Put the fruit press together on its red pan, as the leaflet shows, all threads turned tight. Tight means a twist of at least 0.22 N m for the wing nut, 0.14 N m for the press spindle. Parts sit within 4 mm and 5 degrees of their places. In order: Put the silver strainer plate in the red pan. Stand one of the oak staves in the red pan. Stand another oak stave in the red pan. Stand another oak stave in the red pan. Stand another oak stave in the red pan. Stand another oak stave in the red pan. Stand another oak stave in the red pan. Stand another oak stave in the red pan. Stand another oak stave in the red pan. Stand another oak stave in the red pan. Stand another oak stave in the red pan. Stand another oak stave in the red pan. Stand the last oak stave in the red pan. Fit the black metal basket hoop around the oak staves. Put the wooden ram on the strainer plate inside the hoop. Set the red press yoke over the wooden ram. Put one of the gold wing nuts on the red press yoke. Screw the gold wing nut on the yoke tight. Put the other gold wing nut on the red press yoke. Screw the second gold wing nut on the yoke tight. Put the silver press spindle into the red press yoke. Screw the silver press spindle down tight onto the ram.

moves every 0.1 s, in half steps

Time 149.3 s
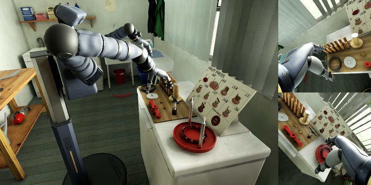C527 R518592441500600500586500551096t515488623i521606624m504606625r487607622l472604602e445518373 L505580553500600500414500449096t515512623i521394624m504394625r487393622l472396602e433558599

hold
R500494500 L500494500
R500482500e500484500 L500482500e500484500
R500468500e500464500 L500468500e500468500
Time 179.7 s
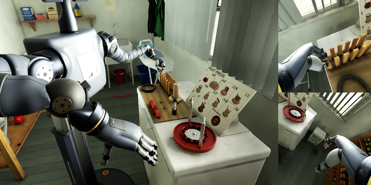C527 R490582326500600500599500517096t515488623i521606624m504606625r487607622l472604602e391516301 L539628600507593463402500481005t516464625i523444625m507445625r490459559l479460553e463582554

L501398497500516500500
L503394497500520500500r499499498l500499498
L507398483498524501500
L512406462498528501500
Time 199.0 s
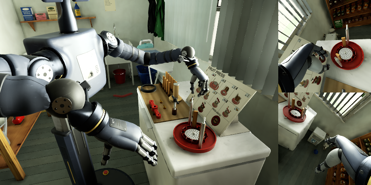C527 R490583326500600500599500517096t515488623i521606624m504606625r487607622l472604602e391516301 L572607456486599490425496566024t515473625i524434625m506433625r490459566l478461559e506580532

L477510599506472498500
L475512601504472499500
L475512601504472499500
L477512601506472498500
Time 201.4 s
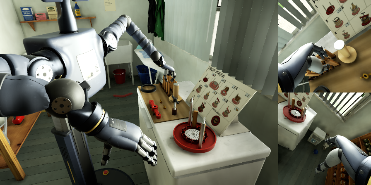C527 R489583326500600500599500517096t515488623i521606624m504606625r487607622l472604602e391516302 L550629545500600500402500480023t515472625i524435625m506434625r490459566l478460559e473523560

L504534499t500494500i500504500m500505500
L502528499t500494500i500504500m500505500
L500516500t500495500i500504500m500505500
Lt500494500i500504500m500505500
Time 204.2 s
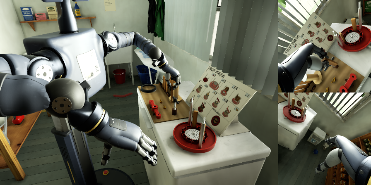C527 R489582326500600500599500517096t515488623i521606624m504606625r487607622l472604602e391516302 L543608476500600500403500525005t515462624i524442625m506443625r490458556l478458551e490553555

L532496400500522500500
L534494402500522500500
L536492401499522498500
L537494405499522498500e560544416
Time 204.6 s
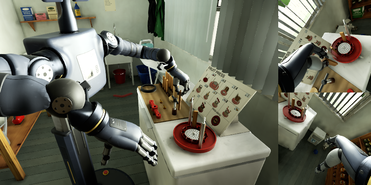C527 R490583326500600500599500517096t515488623i521606624m504606625r487607622l472604602e391515302 L552607451500600500410500543005t515462624i524442625m506443625r490458556l478458551e504573538

L541496408499524498500e554530418
L548508412497524499500e547524421
L554522416497522499500
L556534424499520498500
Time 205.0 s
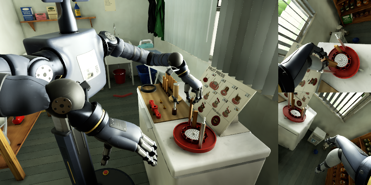C527 R489583326500600500599500517096t515488623i521606624m504606625r487607622l472604602e391516302 L562609431501600500419501558005t515462624i524442625m506443625r490458556l478458551e515579520

L558540428499520498500
L557542432499518498500
L550540441499516498500
L532538464497510499500
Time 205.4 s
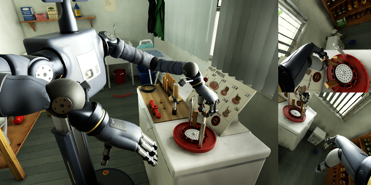C527 R490583326500600500599500517096t515488623i521606624m504606625r487607622l472604602e391516302 L573616417501600500427501569005t515462624i524442625m506443625r490458556l478458551e521582504

L514536487
L504522499
hold
hold
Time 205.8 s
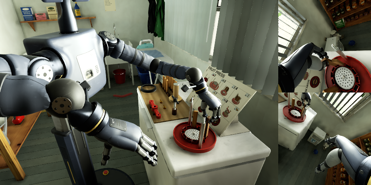C527 R490583326500600500599500517096t515488623i521606624m504606625r487607622l472604602e391516302 L576622414501600499429501571005t515462624i524442625m506443625r490458556l478458551e520583501

hold
Lt500484495r499499499
L501506502502502499500
L499510503502504499500
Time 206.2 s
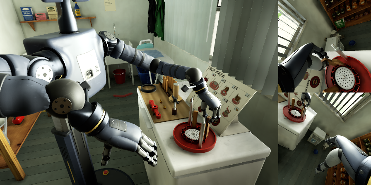C527 R490583326500600500599500517096t515488623i521606624m504606625r487607622l472604602e391516302 L576623414501600499430501571005t514462625i524442625m506442625r490457556l478458551e520584502

L499510503503504501500
L499510503
L498510501
L498512501
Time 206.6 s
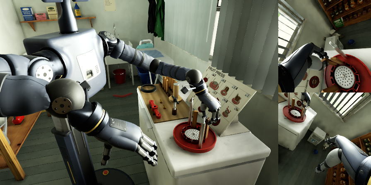C527 R490583326500600500599500517096t515488623i521606624m504606625r487607622l472604602e391516302 L576625414501600501431500572005t514462625i524442625m506442625r490457556l478458551e520584502

L500510500
L500510500
L500512500
L500512500
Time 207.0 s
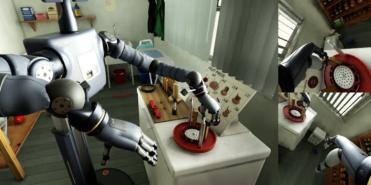C527 R490583326500600500599500517096t515488623i521606624m504606625r487607622l472604602e391516302 L576628414501600501431500572005t514462625i524442625m506442625r490457556l478458551e520585501

L500512500
L500510500
L498508501
hold
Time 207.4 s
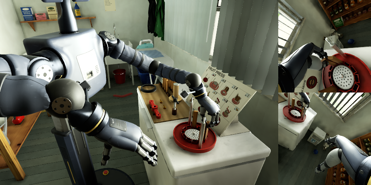C527 R490583326500600500599500517096t515488623i521606624m504606625r487607622l472604602e391516302 L576630414501600501431500572005t514462625i524442625m506442625r490457556l478458551e519586501

L500502500
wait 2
L500504500t501490497i499505499m500506498
Lt500498500i500501500m500501500
Lt500501500i500499500m500499500
